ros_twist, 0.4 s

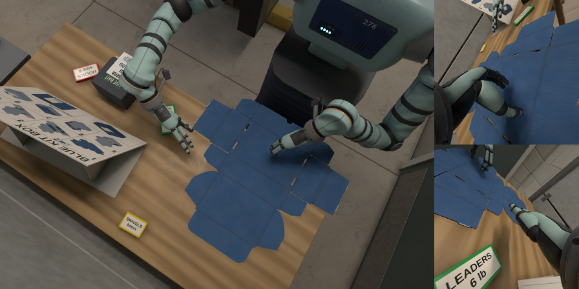R 492 -280 908, -3 12 -99, 38 92 10, 25, tips 47 87 63, 22 120 81, 4 129 86. L 354 28 897, 0 0 -100, -82 57 0, 58, tips 13 -5 105, 18 -75 105, 3 -75 105. Base. Camera 699 -34 1732, -27 -13 -95, -54 84 4

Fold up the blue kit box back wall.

right_twist: {linear: {x: 0.066, y: -0.021, z: 0.010}, angular: {x: 0.10, y: -0.17, z: 0.45}}
right_gripper: {position: 0.025}
right_thumb: {thumb_x: 0.000, thumb_y: 0.000, thumb_z: 0.000}
right_index: {index_x: 0.000, index_y: 0.000, index_z: 0.000}
right_middle: {middle_x: 0.000, middle_y: 0.000, middle_z: 0.000}
left_twist: {linear: {x: 0.000, y: 0.001, z: 0.000}, angular: {x: 0.00, y: 0.00, z: 0.00}}
left_gripper: {position: 0.058}
left_thumb: {thumb_x: 0.000, thumb_y: 0.000, thumb_z: 0.000}
left_index: {index_x: 0.000, index_y: 0.000, index_z: 0.000}
left_middle: {middle_x: 0.000, middle_y: 0.000, middle_z: 0.000}
cmd_vel: {linear: {x: 0.000, y: 0.000}, angular: {z: 0.000}}
